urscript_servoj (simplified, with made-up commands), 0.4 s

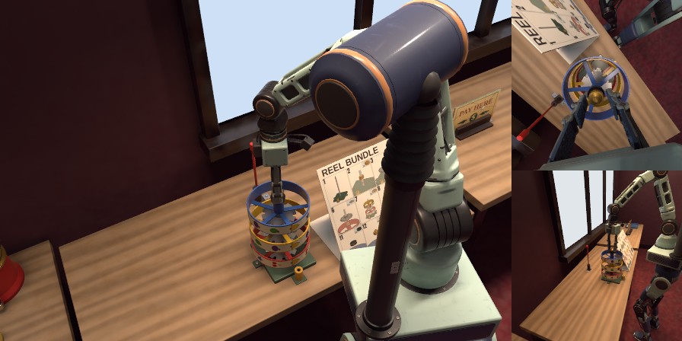R joints -8 18 40 118 -15 49 -28, 325 275 275, 0 0 -100, -100 10 1, 45. Torso joints 428. Base. Camera -551 376 1166, 73 -4 -68, -13 -99 -7
servoj([-0.1340, 0.3103, 0.7028, 2.0593, -0.2551, 0.8592, -0.4903])
rq_move(172)
set_torso([0.428])
set_base([0.000, 0.000, 0.0000])

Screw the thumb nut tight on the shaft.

servoj([0.0255, 0.3695, 0.9043, 2.0549, -0.3678, 0.8906, -1.2483])
